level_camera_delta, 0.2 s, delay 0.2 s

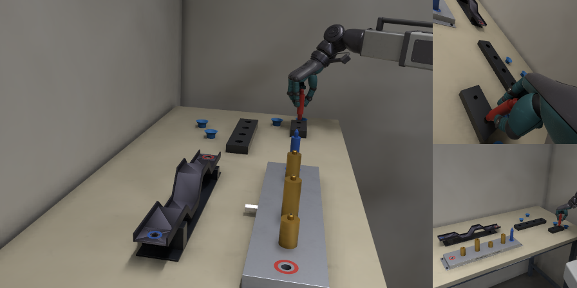R 279 304 1363, -1 100 0, -96 -1 -29, 13, tips 16 31 122, 24 61 122, 7 58 124, -8 29 72, -16 30 62. Base. Camera 1214, 1 32 95, 100 -4 0

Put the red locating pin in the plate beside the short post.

R489421446500497500488t501520492i498491498m499489495r500499494l500500496
